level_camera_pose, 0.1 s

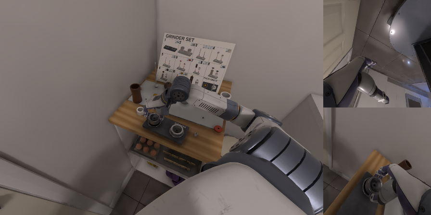R -35 496 399, 0 100 0, -92 0 39, 48, tips 15 14 124, 24 78 126, 6 77 125, -10 43 56, -22 42 51. L -213 830 -155, 57 21 -80, 48 -87 12, 96, tips 15 12 123, 21 -106 124, 4 -106 125, -13 -107 122, -28 -104 102. Base. Head -37 47. Camera 1413, 0 73 68, 100 0 0
R491624350500600500408500539048t500500500i500500500m500500500r500500500l500500500 L447708211557521420548413512096t500500500i500500500m500500500r500500500l500500500 B500500500 E500500

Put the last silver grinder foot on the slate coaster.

R491624350500600500408500539034t502519497i499490499m500491498l501500500
